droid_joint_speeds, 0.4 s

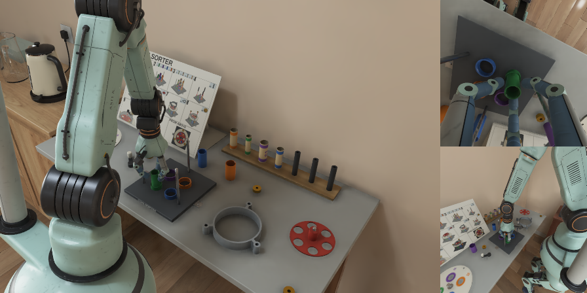R joints -25 19 133 -9 21 -49, 296 150 69, 0 0 -100, 13 99 0, 34, tips 0 -27 147, 21 12 146, -20 11 147. Torso joints 280. Base. Camera -310 -558 847, 64 48 -59, 61 -79 1

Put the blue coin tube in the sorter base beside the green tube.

[0.00, 0.00, 0.00, 0.00, 0.00, 0.00, 0.67, 0.000, 0.008, 0.002, 0.000, 0.000, 0.000, 0.004, -0.003, 0.002, 0.000, 0.000, 0.000, 0.000]
